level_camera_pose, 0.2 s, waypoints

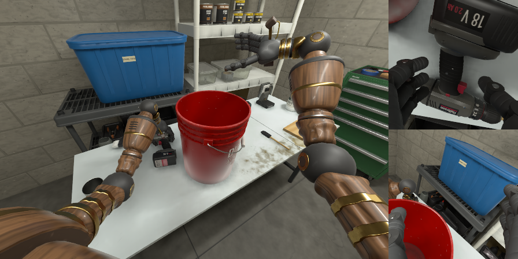R 147 122 606, -87 18 46, 35 -43 83, 126, tips 0 -75 145, 23 74 147, 0 74 147, -23 74 147. L -173 567 627, 13 98 15, -89 18 -41, 67, tips 0 44 145, 23 -41 147, 0 -41 147, -23 -41 147. Head 15 38. Camera 1411, 0 62 79, 100 0 0
R537530401413518546535457583126t500500500i500500500m500500500r500500500 L457642407513598515411518459067t500500500i500500500m500500500r500500500 E500500

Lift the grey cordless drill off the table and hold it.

R536531402413518545535457583126 L458652411505600507409508459067
